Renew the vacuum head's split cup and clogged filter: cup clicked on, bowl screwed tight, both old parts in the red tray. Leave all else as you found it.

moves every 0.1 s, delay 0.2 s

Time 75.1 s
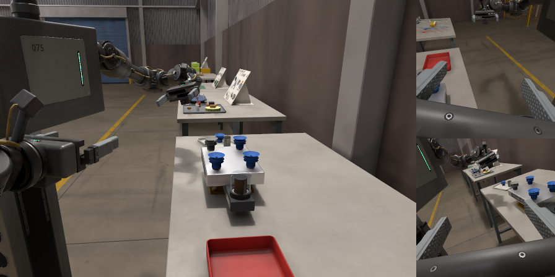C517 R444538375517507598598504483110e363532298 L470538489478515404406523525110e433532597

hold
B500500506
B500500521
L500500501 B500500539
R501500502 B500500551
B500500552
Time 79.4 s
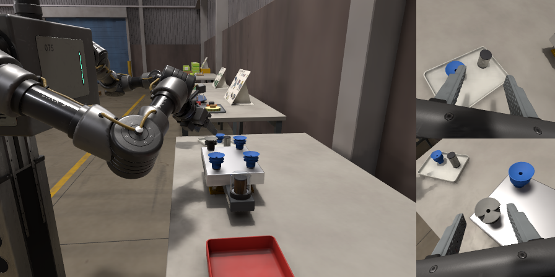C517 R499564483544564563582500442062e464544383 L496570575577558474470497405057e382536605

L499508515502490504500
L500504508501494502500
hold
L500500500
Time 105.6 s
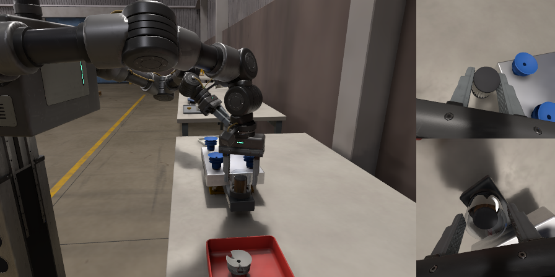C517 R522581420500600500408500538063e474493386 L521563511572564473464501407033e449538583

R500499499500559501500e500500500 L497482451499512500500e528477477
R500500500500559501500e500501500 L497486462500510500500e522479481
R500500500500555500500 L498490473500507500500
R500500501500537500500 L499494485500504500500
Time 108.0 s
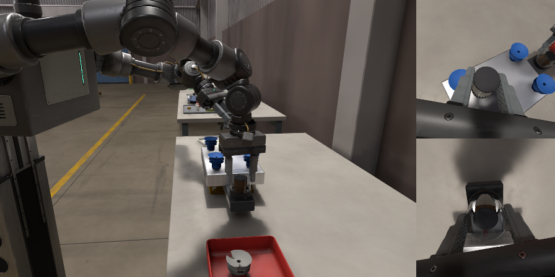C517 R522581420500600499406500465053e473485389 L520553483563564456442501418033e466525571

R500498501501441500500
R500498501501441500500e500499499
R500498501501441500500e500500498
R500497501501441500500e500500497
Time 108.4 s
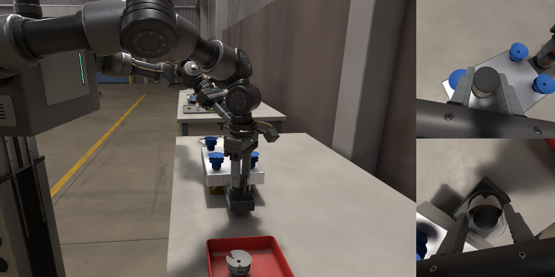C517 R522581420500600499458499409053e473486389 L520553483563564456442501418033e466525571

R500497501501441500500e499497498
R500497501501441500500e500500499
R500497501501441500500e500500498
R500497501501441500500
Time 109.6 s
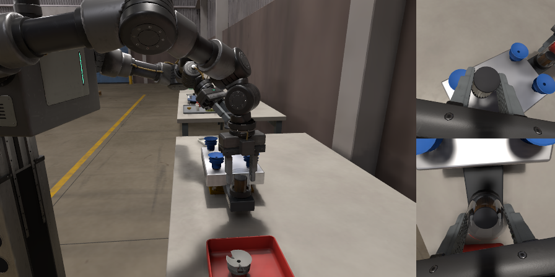C517 R522581420501600500594500535053e473484389 L520553483563564456442501418033e466525571

hold
hold
R500497501500502500514
R500497501500507500510
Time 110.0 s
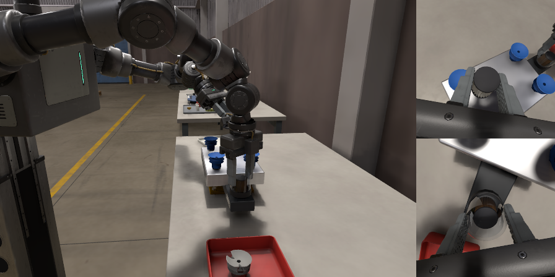C517 R522581420500600500577500564053e473481390 L520553482563564456442501418033e466525571

R500497501500525500500
R499499500500544501500
R499501499500556501500
R500501498500559500500
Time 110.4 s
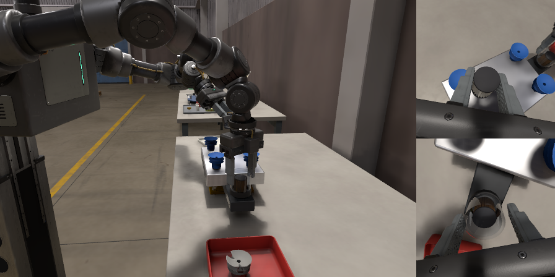C517 R522580420501600500584500554063e473482390 L520553483563564456442501418033e466525571

R500500499500559500500
R499500500500559500500
R499500500500559501500
R500500500500559501500
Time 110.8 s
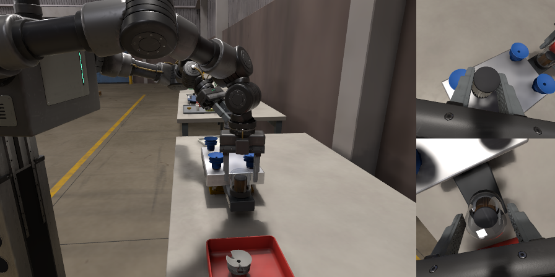C517 R522580420500600500598500482063e474487387 L520553483563564456442501418033e466525571

R500501500500559501500e501510499
R500501500500559500500e500503499
R499500500499558500500
R499499500499558500500e500499501
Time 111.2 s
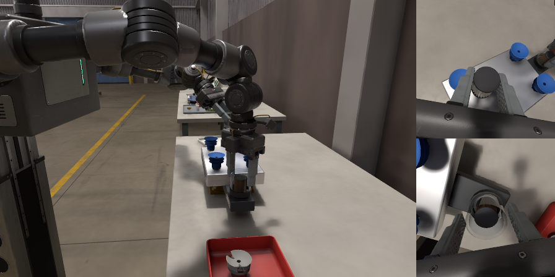C517 R522580420500600500556500417063e474492386 L520553483563564456442501418033e466525571

R499500500500559500500e500499501
R500500499500559500500e500499500
R500501499500559500500e500501500
R500500500500559501500e500500501
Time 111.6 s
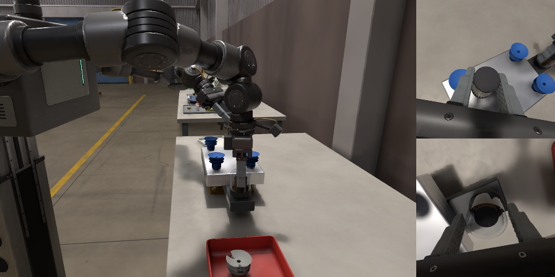C517 R522580420500600500482500402063e474492386 L520553483563564456442501418033e466525571

R500500500500559500500e500501500
R500500500500559500500e500500500
R500500500500558500500e500499500
R500500500500559501500e500499501
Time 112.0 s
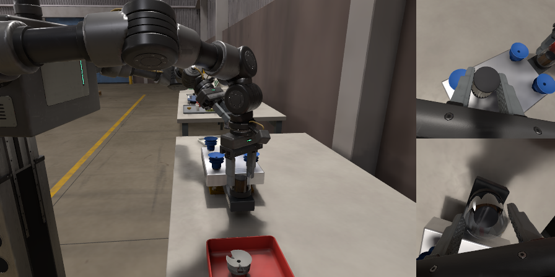C517 R522580420500600500417500444063e474492386 L520553483563564456442501418033e466525571

R500500500500559501500e500500501
R499500500500560500500e500501499
R500500500500559500500e500500499
R499500500500559500500e500500499
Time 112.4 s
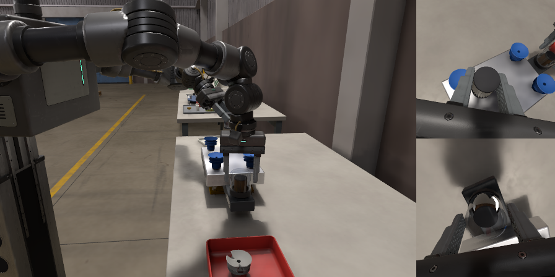C517 R522580420500600500402500518063e474492386 L520553483563564456442501418033e466525571

R500500500500559500500e500501500
R500499500500560500500e500500500
R500500500500559501500e501502498
R500500500500556501500
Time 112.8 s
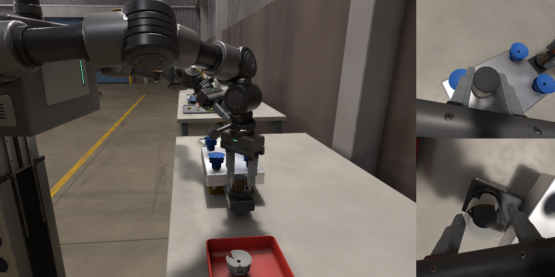C517 R522580420500600500443500582063e474492386 L520553483563564456442501418033e466525571

R500500500500537500500
R500501499500517500500
R499500499
hold
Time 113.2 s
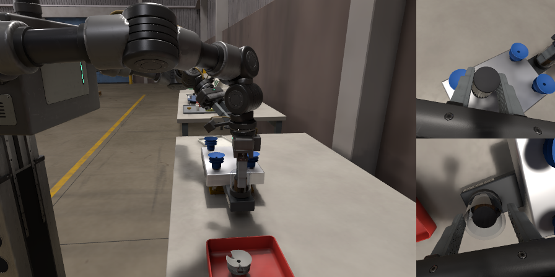C517 R522580420500600500509500600063e474494386 L520553483563564456442501418033e466525571

hold
R500500500500498500460
R500500500500493500460
R500500500500476500460
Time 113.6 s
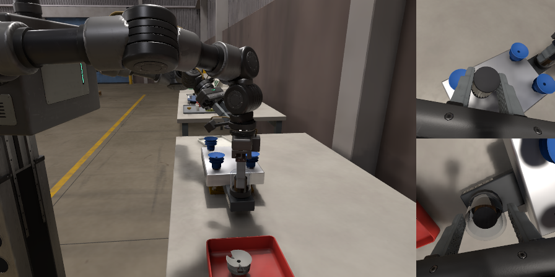C517 R522580420500600500512500599063e474495385 L520553483563564456442501418033e466525571

R500499500500457500460e499488502
R500499501500444499490
R500499501501441499490
R500499501500441500490
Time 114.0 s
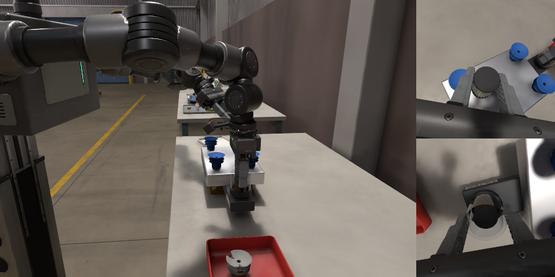C517 R522581420500600500484500599053e474493386 L520553483563564456442501418033e466525571

R500499501500441500500e498484506
R500498501500441500500
R500498501500440500500e499492504
R500498501500440500500
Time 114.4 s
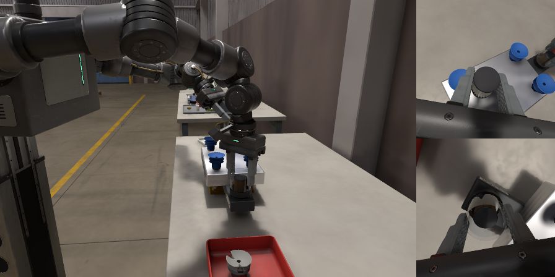C517 R522580420500600500419500559053e474488387 L520553482563564456442501418033e466525571

R500498501500441500500e500501500
R500498501500442499500
R500498501500441499500e500500499
R500498501500440499500e500500499
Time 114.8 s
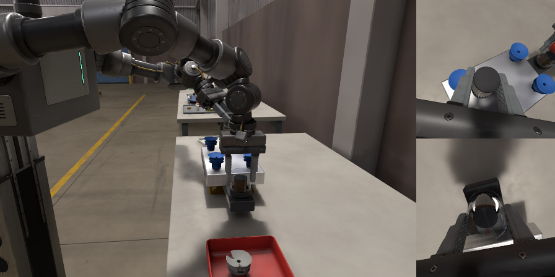C517 R522580420500600500401500484053e473485388 L520553482563564456442501418033e466525571

R500498501501441499500
R500498501501442499500e500499499
R500498501501441499500e500499499
R500497501501441499500e500500497
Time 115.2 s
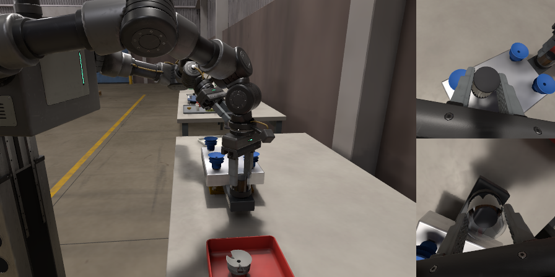C517 R522580420500600499441499419053e473485389 L520553483563564456442501418033e466525571

R500497501501441500500e500500498
R500497501501441500500e500499499
R500497501501441500500e499496498
R500497501501441500500e499497497
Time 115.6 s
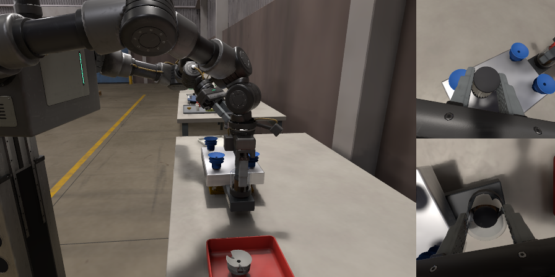C517 R522580420500600499515499401053e473485389 L520553483563564456442501418033e466525571

R500497501501440500500e500500497
R500497501501440500500e500500497
R500497501501441500500e500500498
R500497501501442500500e500499499
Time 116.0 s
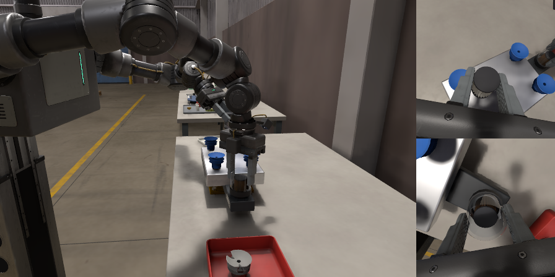C517 R522580420500600499581499441053e473485389 L520553483563564456442501418033e466525571

R500496501501442500500e500498500
R500496501501441500500e499493502
R500496501500445500500
R500496501500462500500
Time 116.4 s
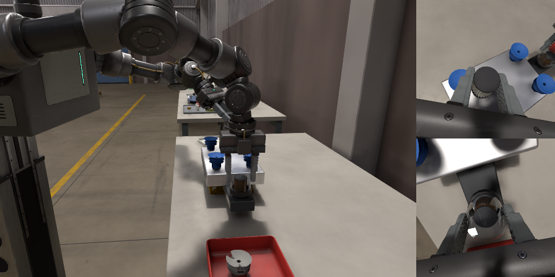C517 R522580420500600500599500514053e473485388 L520553482563564456442501418033e466525571

hold
hold
hold
hold
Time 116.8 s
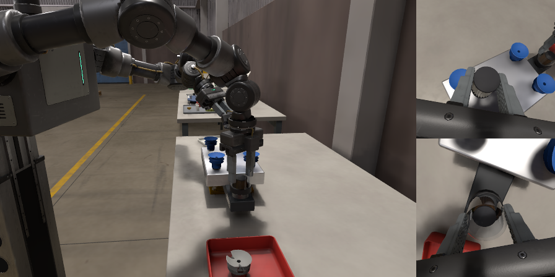C517 R522579420500600500578500562053e473482390 L520553483563564456442501418033e466525571

R499500500500500500500
R499498500
R499489500
R500479499
